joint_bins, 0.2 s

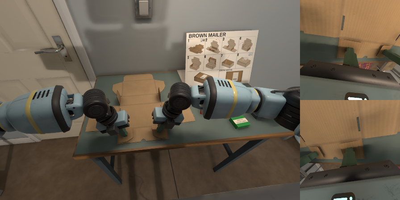R joints 101 35 -91 107 81 -69 72, 456 -80 20, 0 27 -96, 0 -96 -27, 0. L joints 105 34 -97 107 84 -65 73, 453 72 20, -1 -28 -96, 1 -96 28, 0. Torso joints 417. Base. Head -6 47. Camera 186 -9 505, 68 -7 -73, -11 -99 0

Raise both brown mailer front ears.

140 133 128 136 136 121 131 1 140 131 126 135 134 121 132 1 128 128 128 128 128 128
